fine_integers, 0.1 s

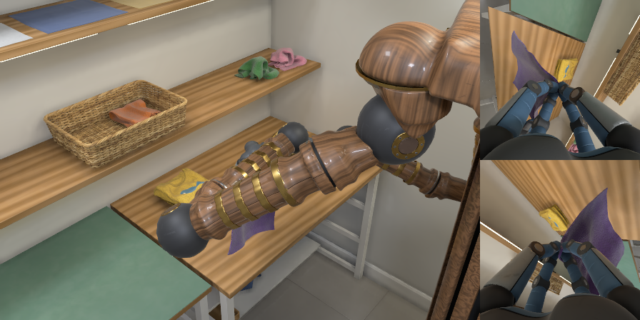R 603 -102 299, 76 14 -64, -20 98 -1, 2, tips 0 -10 180, 11 4 179, 0 12 181, -11 -2 182. L 604 102 370, 67 4 -74, 35 87 36, 0, tips 0 6 182, 12 -4 178, 2 -13 184, -11 -3 181. Base. Camera -210 918 1196, 59 -59 -55, -72 -69 -3
60334,-10242,29922,-2288,22546,902,195,0,-969,18000,1074,402,17902,8,1186,18086,-1055,-215,18249,60386,10163,36979,6063,23540,2838,0,0,614,18152,1183,-439,17795,240,-1276,18351,-1062,-262,18137,0,0,0

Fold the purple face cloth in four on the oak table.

59341,-10211,30206,-3202,23042,-73,0,0,2497,15469,-3315,42,14140,43,-3702,13930,3927,-29,13773,59163,10800,36017,6777,23741,2831,0,0,-3096,15404,-2968,-35,14336,-35,4128,13888,3702,-15,13894,-12,1,2
